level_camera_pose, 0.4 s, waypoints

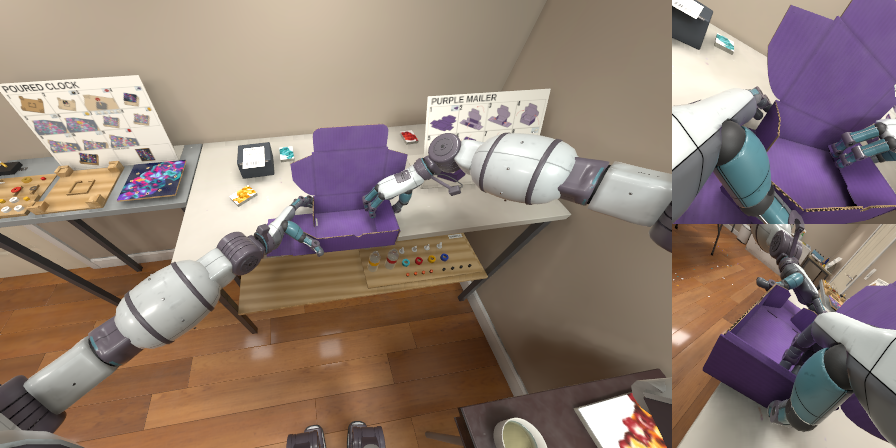R 148 621 520, -18 98 2, -97 -17 -15, 43, tips 21 26 153, 29 89 154, 5 89 154. L -46 617 463, 91 40 12, 16 -7 -98, 119, tips 20 42 131, 30 -158 132, 6 -158 132. Base. Head -4 53. Camera 1511, 0 80 61, 100 0 0
R537655380482598502403483485043t500500500i500500500m500500500 L488654366591540512516493402119t500500500i500500500m500500500 B500500500 E500500

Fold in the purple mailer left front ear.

R537655380482598502403483485027t500505500i501498500 Lt501498502i500503502m500500501
